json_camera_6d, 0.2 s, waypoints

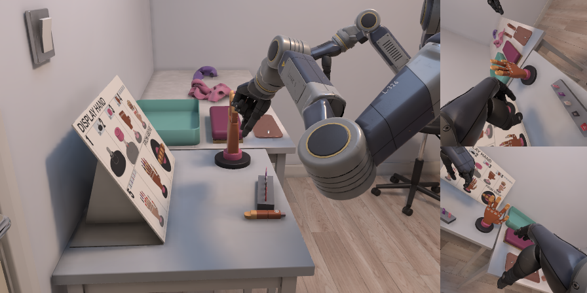R 269 -192 1176, -20 90 39, -98 -22 0, 96, tips 15 -12 123, 21 106 124, 4 106 125, -13 107 122, -28 104 102. L 61 -45 945, -41 85 33, 5 38 -92, 17, tips 15 -24 124, 15 -69 125, 6 -44 74, -10 -40 66, -22 -39 60. Base. Camera 494, 0 -92 -38
{"right": {"position": [0.269, -0.192, 1.176], "rotation": [-0.080, 0.379, -0.922, -0.977, -0.215, -0.004], "gripper": 0.096, "thumb": [0.015, -0.012, 0.123], "index": [0.021, 0.106, 0.124], "middle": [0.004, 0.106, 0.125], "ring": [-0.013, 0.107, 0.122], "little": [-0.028, 0.104, 0.102]}, "left": {"position": [0.061, -0.045, 0.945], "rotation": [0.912, 0.361, 0.193, 0.045, 0.378, -0.925], "gripper": 0.017, "thumb": [0.015, -0.024, 0.124], "index": [0.015, -0.069, 0.125], "middle": [0.006, -0.044, 0.074], "ring": [-0.010, -0.040, 0.066], "little": [-0.022, -0.039, 0.060]}, "base": [0.000, 0.000, 0.000]}

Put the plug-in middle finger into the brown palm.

{"right": {"position": [0.269, -0.192, 1.176], "rotation": [-0.081, 0.379, -0.922, -0.977, -0.215, -0.003], "gripper": 0.096, "thumb": [0.015, -0.012, 0.123], "index": [0.021, 0.106, 0.124], "middle": [0.004, 0.106, 0.125], "ring": [-0.013, 0.107, 0.122], "little": [-0.028, 0.104, 0.102]}, "left": {"position": [0.061, -0.010, 0.923], "rotation": [0.967, 0.215, 0.135, 0.046, 0.377, -0.925], "gripper": 0.017, "thumb": [0.015, -0.024, 0.124], "index": [0.015, -0.069, 0.125], "middle": [0.006, -0.044, 0.074], "ring": [-0.010, -0.040, 0.066], "little": [-0.021, -0.039, 0.059]}, "base": [0.000, 0.000, 0.000]}
